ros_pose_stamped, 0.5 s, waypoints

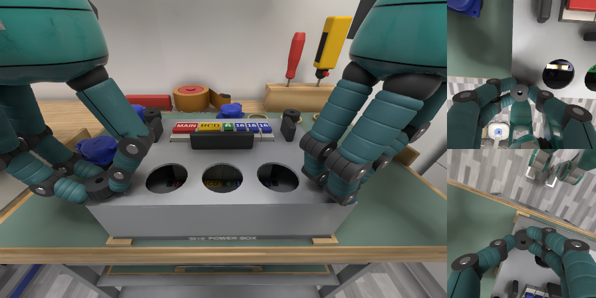R 302 -114 105, 0 0 -100, -40 92 0, 13, tips 0 -15 145, 12 14 146, -12 15 147. L 300 110 104, 0 0 -100, 2 -100 0, 13, tips 0 16 145, 12 -15 146, -12 -15 146. Base. Head 0 37. Camera 195 0 217, 80 0 -60, 0 -100 0
right_pose: {position: {x: 0.3020, y: -0.1138, z: 0.1050}, orientation: {x: -0.206, y: 0.979, z: 0.001, w: 0.001}}
right_gripper: {position: 0.0128}
right_thumb: {thumb_x: 0.0000, thumb_y: -0.0153, thumb_z: 0.1452}
right_index: {index_x: 0.0115, index_y: 0.0143, index_z: 0.1461}
right_middle: {middle_x: -0.0115, middle_y: 0.0150, middle_z: 0.1466}
left_pose: {position: {x: 0.3004, y: 0.1105, z: 0.1039}, orientation: {x: 1.000, y: 0.009, z: 0.000, w: 0.001}}
left_gripper: {position: 0.0132}
left_thumb: {thumb_x: 0.0000, thumb_y: 0.0156, thumb_z: 0.1451}
left_index: {index_x: 0.0115, index_y: -0.0145, index_z: 0.1457}
left_middle: {middle_x: -0.0115, middle_y: -0.0149, middle_z: 0.1462}
base: {forward: 0.0000, left: 0.0000, turn_left: 0.000}
head: {pan: -0.002, tilt: 0.648}

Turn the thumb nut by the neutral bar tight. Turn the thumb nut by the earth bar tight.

right_pose: {position: {x: 0.3001, y: -0.1129, z: 0.1054}, orientation: {x: 0.359, y: 0.933, z: 0.001, w: 0.001}}
right_gripper: {position: 0.0000}
right_thumb: {thumb_x: 0.0000, thumb_y: 0.0092, thumb_z: 0.1328}
right_index: {index_x: 0.0115, index_y: -0.0032, index_z: 0.1386}
right_middle: {middle_x: -0.0115, middle_y: -0.0044, middle_z: 0.1380}
left_pose: {position: {x: 0.2985, y: 0.1125, z: 0.1038}, orientation: {x: 0.854, y: -0.520, z: -0.001, w: 0.000}}
left_gripper: {position: 0.0000}
left_thumb: {thumb_x: 0.0000, thumb_y: -0.0084, thumb_z: 0.1322}
left_index: {index_x: 0.0115, index_y: 0.0014, index_z: 0.1388}
left_middle: {middle_x: -0.0115, middle_y: 0.0040, middle_z: 0.1382}
base: {forward: -0.0004, left: -0.0005, turn_left: 0.000}
head: {pan: -0.002, tilt: 0.646}
